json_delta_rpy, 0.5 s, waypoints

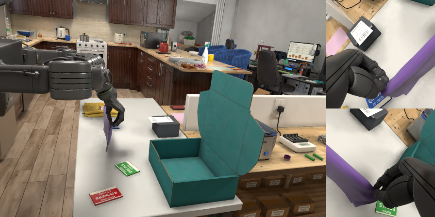R 465 -59 928, -21 0 -98, 97 11 -21, 0, tips 14 39 102, 17 49 105, 3 47 104, -11 44 102, -23 46 92. L 461 162 927, -21 -1 -98, -97 10 20, 0, tips 13 -42 100, 19 -46 105, 3 -48 105, -11 -43 102, -24 -45 92. Base. Camera 378 -974 1302, 29 90 -31, 96 -28 9

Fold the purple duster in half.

{"right": {"position": {"x": 0.0, "y": -0.1, "z": 0.0}, "thumb": {"thumb_x": 1.4, "thumb_y": 12.8, "thumb_z": -6.0}, "index": {"index_x": -0.4, "index_y": -10.4, "index_z": -4.2}, "middle": {"middle_x": 0.2, "middle_y": -2.5, "middle_z": -1.1}, "ring": {"ring_x": 0.0, "ring_y": 0.6, "ring_z": 0.0}, "little": {"little_x": 0.1, "little_y": 0.0, "little_z": 0.0}}, "left": {"position": {"x": 0.0, "y": 0.1, "z": -0.1}, "thumb": {"thumb_x": 1.5, "thumb_y": -8.2, "thumb_z": -4.0}, "index": {"index_x": -1.5, "index_y": 9.3, "index_z": -4.0}, "middle": {"middle_x": 0.3, "middle_y": 3.5, "middle_z": -1.5}, "little": {"little_x": 0.0, "little_y": -0.8, "little_z": 0.0}}, "base": {"forward": 0.0, "left": 0.3, "turn_left": 0.0}}
